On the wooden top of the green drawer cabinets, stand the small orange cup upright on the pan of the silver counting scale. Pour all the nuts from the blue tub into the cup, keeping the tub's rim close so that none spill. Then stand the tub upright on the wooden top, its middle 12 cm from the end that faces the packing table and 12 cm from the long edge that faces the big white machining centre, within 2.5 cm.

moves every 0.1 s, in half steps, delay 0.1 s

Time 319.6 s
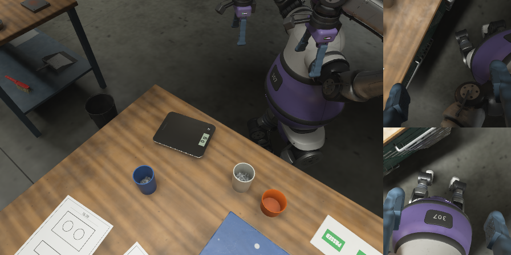C554 R537650467500600500489500599100e556609543 L579631404500600500489500599100e644607368

hold
L499504494
L500510486e495514481
L497522470498496503500e498526468
L495534452497492505500e507536462
L493546435495488511500e517548454
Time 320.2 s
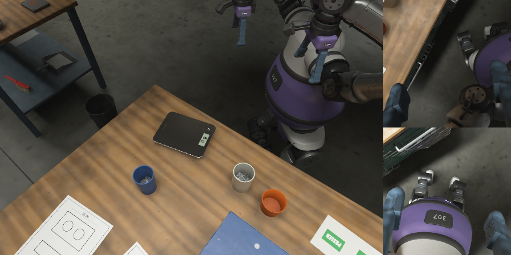C554 R537650467500600500489500599100e556609543 L579636397498600499485501599100e644612362

L491556424492484516500e524562449
L489562418491480518500e527568453
L489562418491480518500e540558470
L489562418491480518500e544556478
L490564421489478517500e544554485
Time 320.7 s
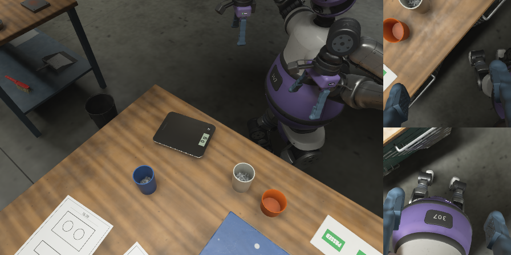C554 R537650467500600500489500599100e556609543 L576653375483598490468503595100e653630351

L487568422489478517500e543550491
L487568422490480520500e542554493
L489570423490480520500e542552497
L490572425489478517500e541536506
L488574429489478517500
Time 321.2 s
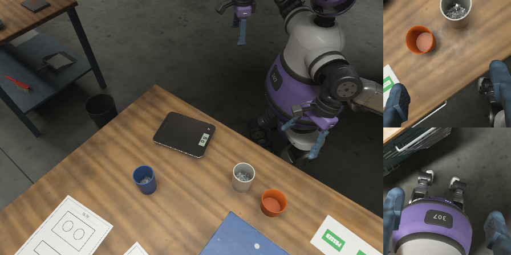C554 R538650466500600500489500599100e556609543 L572673353469592478449504586100e664644349

L486576432490478520500
L486578435490478520500
L487580440489478517500
L486578454492482514500
L488568467495488511500
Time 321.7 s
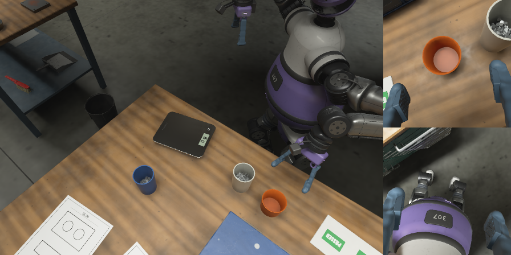C554 R538650467500600500489500599100e556609543 L568695337460584464433501575100e670646352

L492550479
L496530488
L499516494
L499506497
L501502498
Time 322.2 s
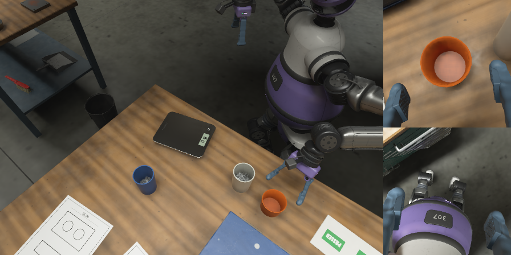C554 R537650467500600500489500599100e556609543 L566703334459583462432500573100e668646351

hold
hold
L498504499
L494510494
L489520488
L482532484
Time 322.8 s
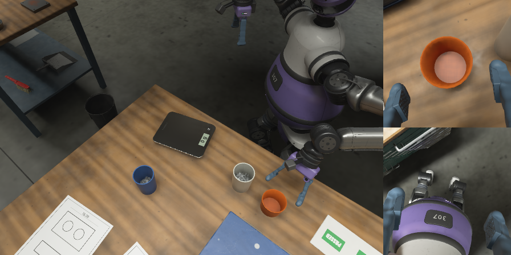C554 R538650467500600500489500599100e556609543 L566704333459583462432500573100e667647350

L478538482
L480538483
L484532483
L487526487
L489520491
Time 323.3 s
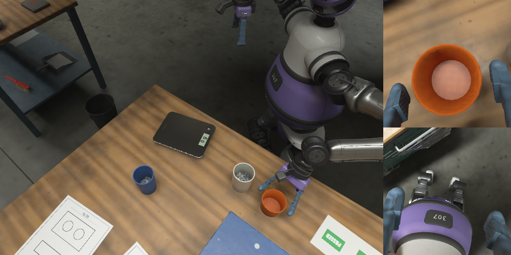C554 R538650467500600500489500599100e556609543 L560714329459583462432500573100e660649345

L494512494
hold
L500500500
L500500500500498500481
hold
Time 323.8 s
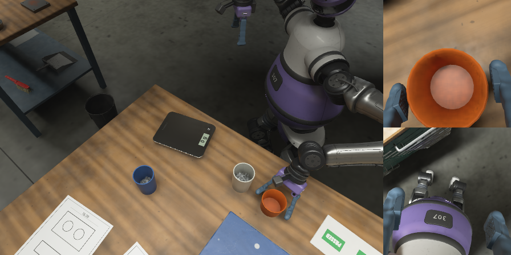C554 R538650467500600500489500599100e556609543 L559716328459583462431500573100e659650344

hold
hold
hold
L500500500499500502494
hold
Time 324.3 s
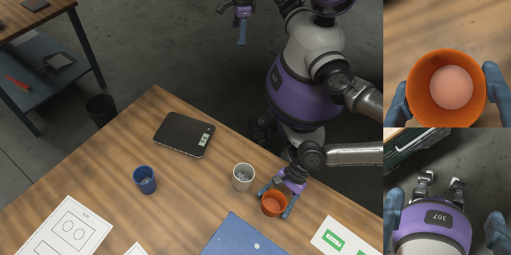C554 R537650467500600500489500599100e556609543 L559716328459583462431500572085e659650344

hold
L500488500
L500472500
L496448502e508504503
L491428506500502500500
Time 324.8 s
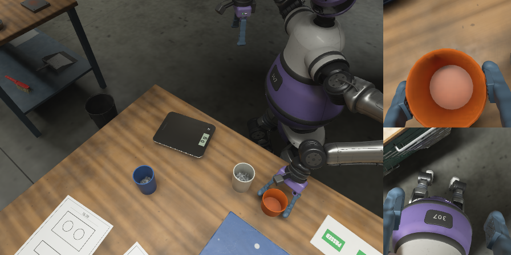C554 R537650466500600500489500599100e556609543 L559713328459583461431500572085e660649345

L483412516501504498500
L475404525499506497500
L461410540500508500500
L451422552499510502500
L441442565500512500500e401560458
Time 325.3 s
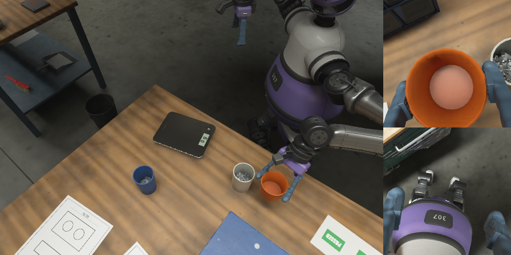C554 R538650467500600500489500599100e556609543 L552687335457583464435500576085e651654340

L432460576500514500500e368590458
L427480580499512502500e343608473
L429496581500512500500e335604497
L428506582500512500500e361566512
L427514584499512502500e391524520
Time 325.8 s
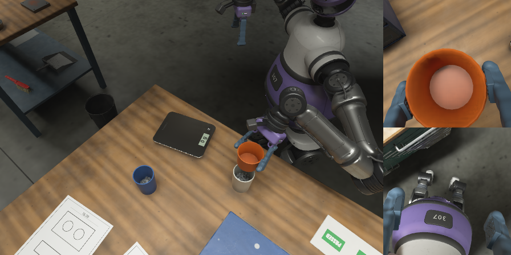C554 R537650466500600500489500599100e556609543 L533680356453583470445500584085e612678336

L424520580499512502500e412506521
L425524576500514500500e421498524
L422528572502514501500e425500529
L421532571502514501500e428508533
L421534566500514500500
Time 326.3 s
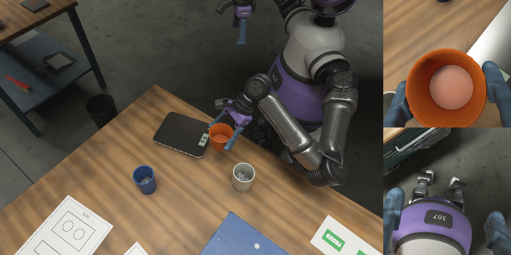C554 R538650467500600500489500599100e556609543 L512686378450583475455500589085e588679344

L418536564499512502500
L419540563501512503500
L422542562502512501500
L429544557502510501500
L440546552502506501500
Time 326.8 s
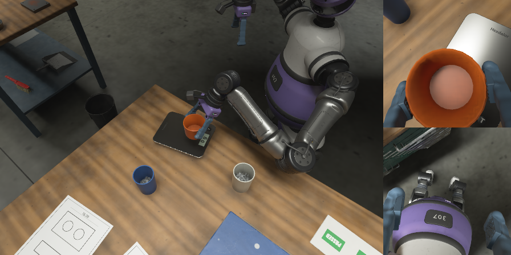C554 R537650467500600500489500599100e556609543 L490697396448583480466501594085e570684357

L450548542502504501500
L461546532
L476542520
L485536512
L494528506
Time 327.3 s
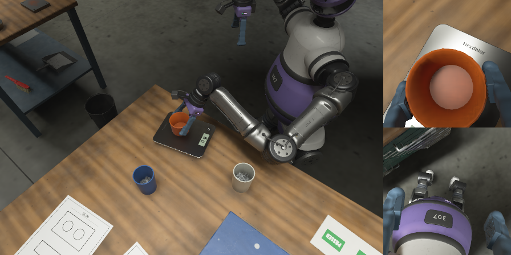C554 R537650467500600500489500599100e556609543 L479708406447583482468500595085e564688364

L498518503
hold
hold
hold
L501500498500500500515
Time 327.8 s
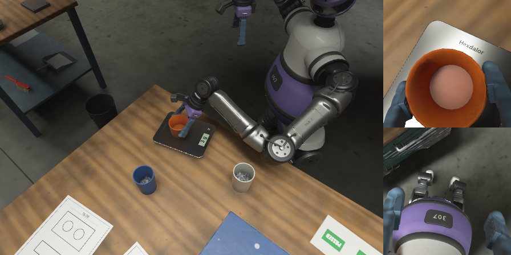C554 R537650467500600500489500599100e556609543 L478712406447583482468500595085e564689364

hold
L500500500
hold
L502494501
L506484501
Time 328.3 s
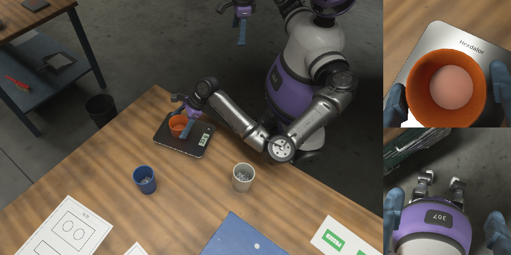C554 R537650467500600500489500599100e556609543 L478712406447583482468500595100e564689364

L514466504
L521444504
L526424500499498502500e497474498
L527410491499494502500e492464502
L521408478497488501500e495454497
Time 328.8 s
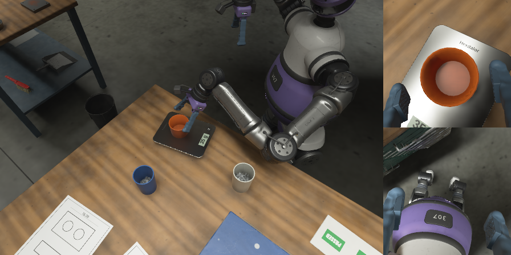C554 R538650467500600500489500599100e556609543 L484697406446582481467500594100e564682363

L509416459499484502500e502440489
L493432439499484502490e511446483
L481452420498482503500e511466486
L470474408498482503500
L460490405498482503500
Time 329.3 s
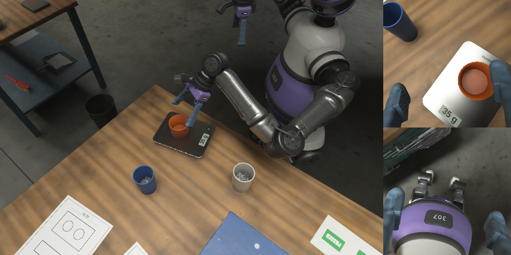C554 R538650467500600500489500599100e556609543 L484679393448581473454500589097e565672360

L453504405497480505500
L447516411497480505500
L445532419497482505500
L445548426497482505500
L452558440495484504500
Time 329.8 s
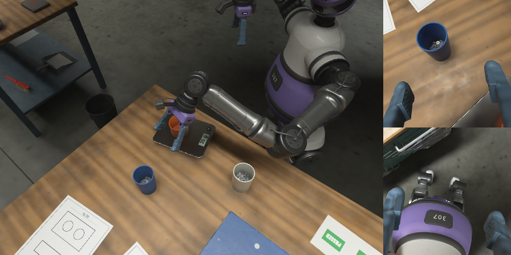C554 R538650467500600500489500599100e556609543 L469682365452579461438500578090e564671361

L464560459496490502500
L477552476499496502500
L487538487
L494520494499500502500
L497508501
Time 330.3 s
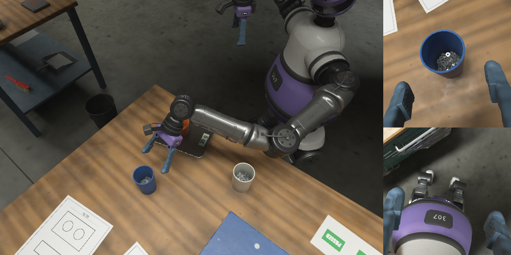C554 R537650466500600500489500599100e556609543 L462695356453577457432500574090e563675363

hold
hold
hold
L496508495
L490520489
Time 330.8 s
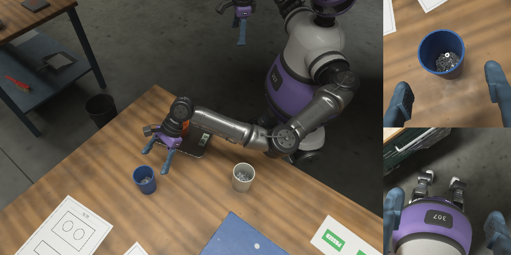C554 R538650467500600500489500599100e556609543 L461696356453577457432500574090e563675363

L482536480
L472548473
L470552472
L472550473
L476540478
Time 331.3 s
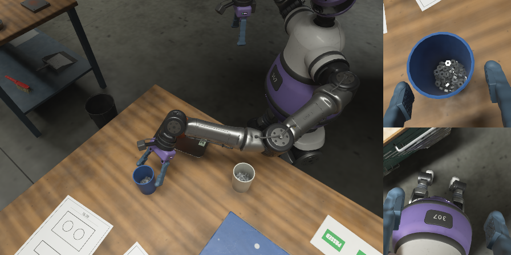C554 R537650467500600500489500599100e556609543 L455708350453577457432500574090e560678366

L480530483
L487520490
L493512493
hold
hold
